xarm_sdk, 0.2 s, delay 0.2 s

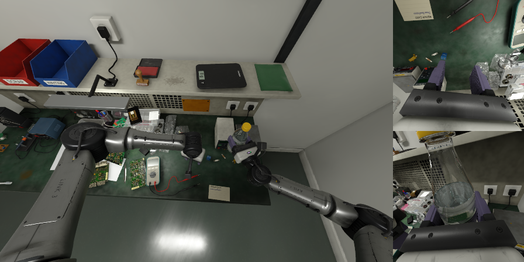R 495 -181 354, 95 32 0, 32 -95 -1, 57. L 433 14 249, 0 -1 -100, 35 94 -1, 53. Base. Head 0 60. Camera 227 0 875, 50 0 -87, 0 -100 0
right.set_servo_cartesian([495.1, -181.3, 354.1, -129.9, -89.6, -31.5])
right.set_gripper_position(517)
left.set_servo_cartesian([433.3, 13.8, 249.1, -179.4, 0.4, 159.5])
left.set_gripper_position(476)
base.move(0.0, 0.0, 0.0)
head.move(0.1, 60.0)

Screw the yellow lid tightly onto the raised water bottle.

right.set_servo_cartesian([519.5, -164.0, 449.0, -29.2, -89.7, -131.7])
right.set_gripper_position(486)
left.set_servo_cartesian([433.8, 13.5, 249.7, -179.5, 0.4, 159.6])
base.move(0.0, 0.1, 0.0)
